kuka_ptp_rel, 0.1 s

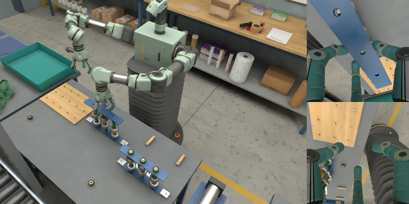R joints 120 67 -105 123 -112 116 39, 379 -333 239, 0 0 -100, -92 39 0, 60, tips 0 -38 146, 33 19 146, -33 19 147. L joints 97 3 -92 75 -120 110 30, 531 -49 181, 3 1 -100, 100 -9 3, 44, tips 0 38 147, 20 -17 144, -19 -17 144. Torso joints 351. Base. Camera 1182 602 1136, -63 -33 -70, -51 86 5

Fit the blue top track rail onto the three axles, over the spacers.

R: GRIP(60.6)
L: PTP_REL {A1 -0.25, A2 0.10, A3 -0.08, A4 0.19, A5 -0.11, A6 -0.23, A7 0.20}
L: GRIP(28.7)
